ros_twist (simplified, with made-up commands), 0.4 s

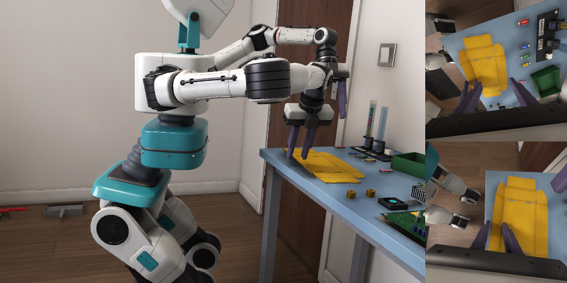R 423 -61 36, -8 37 -93, 98 21 0, 35. L 525 39 148, 8 -36 -93, 98 21 0, 80. Base. Camera 259 -1160 328, -8 97 -24, 99 10 5

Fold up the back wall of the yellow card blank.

right_twist: {linear: {x: -0.032, y: -0.007, z: -0.020}, angular: {x: 0.00, y: 0.00, z: 0.00}}
right_gripper: {position: 0.035}
left_twist: {linear: {x: 0.000, y: 0.000, z: 0.000}, angular: {x: 0.00, y: 0.00, z: 0.00}}
left_gripper: {position: 0.080}
cmd_vel: {linear: {x: 0.000, y: 0.000}, angular: {z: 0.000}}
